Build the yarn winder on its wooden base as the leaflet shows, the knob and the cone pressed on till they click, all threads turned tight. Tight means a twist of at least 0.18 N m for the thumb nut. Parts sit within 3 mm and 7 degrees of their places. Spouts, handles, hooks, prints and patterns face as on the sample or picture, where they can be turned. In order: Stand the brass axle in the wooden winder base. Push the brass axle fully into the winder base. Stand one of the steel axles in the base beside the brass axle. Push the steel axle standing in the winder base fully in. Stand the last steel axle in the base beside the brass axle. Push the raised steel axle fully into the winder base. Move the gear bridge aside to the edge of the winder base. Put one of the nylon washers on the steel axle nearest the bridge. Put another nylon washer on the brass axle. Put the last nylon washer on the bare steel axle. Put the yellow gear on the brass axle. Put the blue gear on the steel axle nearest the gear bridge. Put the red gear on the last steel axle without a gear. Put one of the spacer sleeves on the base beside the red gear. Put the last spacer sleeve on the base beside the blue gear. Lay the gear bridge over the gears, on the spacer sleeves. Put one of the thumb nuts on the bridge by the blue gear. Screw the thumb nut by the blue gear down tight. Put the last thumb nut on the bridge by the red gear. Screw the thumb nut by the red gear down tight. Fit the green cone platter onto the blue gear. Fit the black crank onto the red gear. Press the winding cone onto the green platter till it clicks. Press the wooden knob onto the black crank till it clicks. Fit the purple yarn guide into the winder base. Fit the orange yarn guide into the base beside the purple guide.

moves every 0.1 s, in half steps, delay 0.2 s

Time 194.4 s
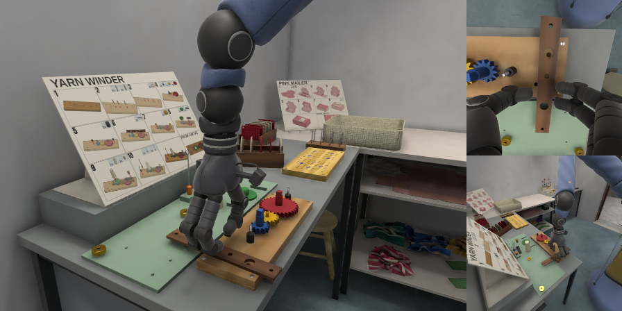C517 R493587376499600499447498415036t500470659i515528660m485528660e574424388

hold
R501510497
R500522496502502499500
R499526496
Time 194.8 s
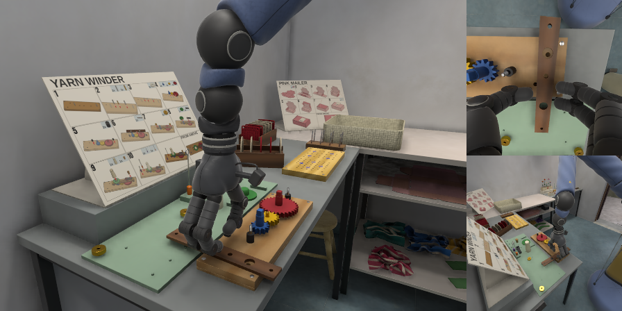C517 R493587376499600499447499415036t500470659i515528660m485528660e574424388

R499518496
R501508497
hold
hold
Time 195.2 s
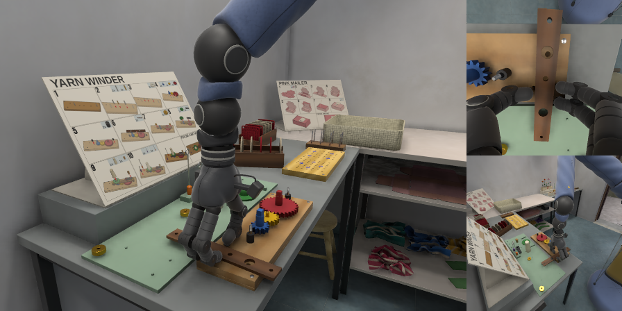C517 R493592376500600499446499416036t500470659i515528660m485528660e570427390

R501498497t500507500i500495500m500496501
hold
Ri500495500m500495500
R501496497t500498500i500499500m500499500
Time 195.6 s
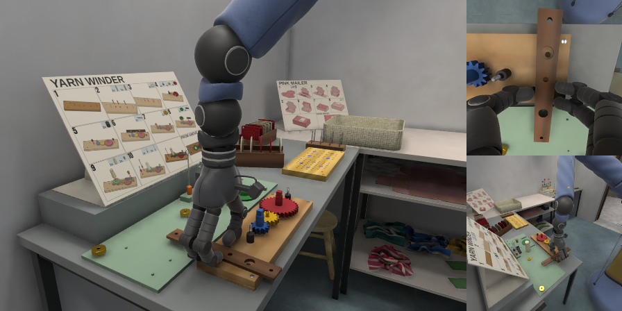C517 R493592376500600499446499416031t500473659i515526660m485527660e570427390

Rt500501498i500498499m500497499
Rm500498499
Rt500503499i500497499m500498499
Rm500498499
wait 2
Rt500503499
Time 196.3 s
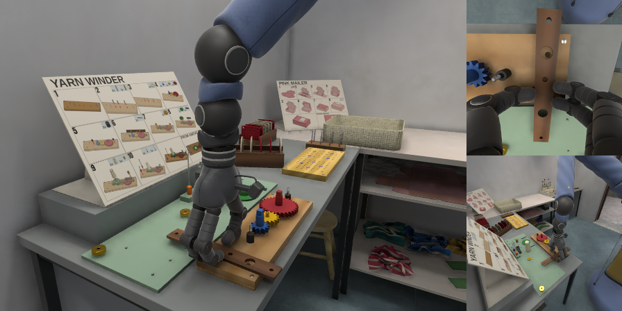C517 R493592376500600499446499416027t500475658i515524660m485524660e570427390

Rm500498500
hold
R501496497
R501488497
R502476499
R505464502500508500500t500504499i500497499m500497499
R509456507500520500500i500496499
R517454515500530500500t500505498m500496499
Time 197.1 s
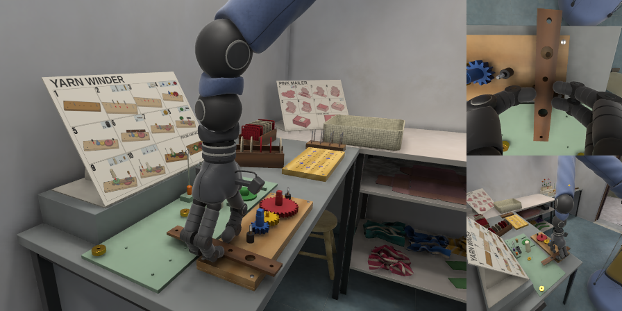C517 R493589376500600499446499416026t500475659i515524660m485524660e572426390

R521458522500534500500i500495498m500495498e545490493
R525466527500536500500t500506497i500494498e543494496
R525472527501538497500e543502500
R525478527501538497500e540508504
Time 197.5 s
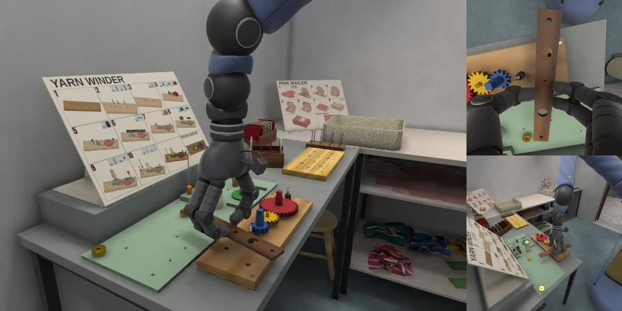C517 R496580380499600499429499430026t500475659i515523660m485523660e581423388

R523480525500538500500t500508496i500493497m500494497e539508502
R525482525500538500500
R525484525500538500500
R523486525502538499500t500509496i500492497m500492497
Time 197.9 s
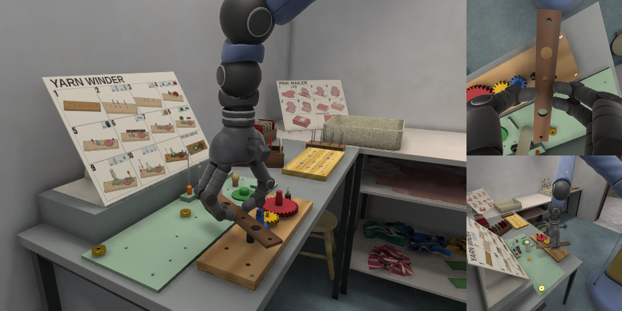C517 R502576386499600499412499453026t500475659i515523660m485523660e591423387

R523486525502538499500
R525486525502538499500
R525486525499536498500
R525486525499536498500
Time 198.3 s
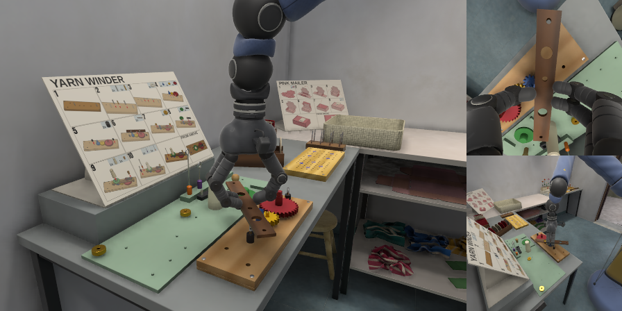C517 R507574392499600500402499480026t500475659i515523660m485523660e599425387

R525486525500538500500
R525486527502538499500
R526488528502538499500e525506499
R529492530502538499500
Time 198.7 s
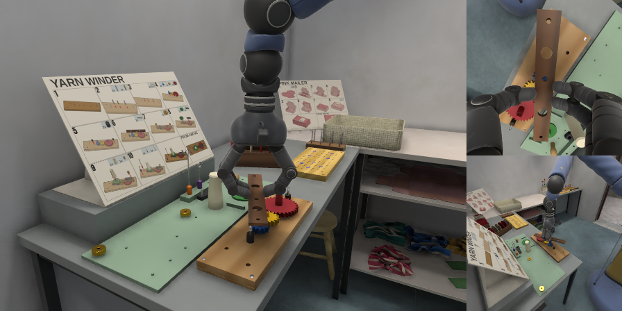C517 R512571398499600500400499508026t500475660i515523660m485523660e606427387

R529496531500536500500
R532510533500536500500
R529522531502534499500
R519528521501524497500
